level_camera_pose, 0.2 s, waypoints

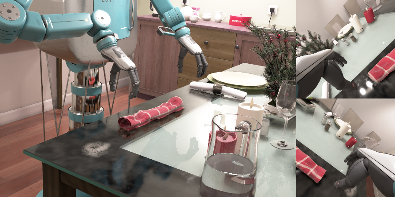R -56 351 1165, 0 100 1, 78 1 -62, 69, tips 15 5 125, 21 89 126, 4 89 125. L 183 350 1468, 0 100 0, -78 0 62, 69, tips 15 -5 124, 21 -89 126, 4 -89 125. Base. Camera 490, 2 30 95, 100 -6 0
R486588541500600501578501438069t500500500i500500500m500500500 L546588617500600500422500562069t500500500i500500500m500500500 B500500500

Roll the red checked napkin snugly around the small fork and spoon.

R485586540500600501578501438069 L547586618500600500421500562070 B500499500
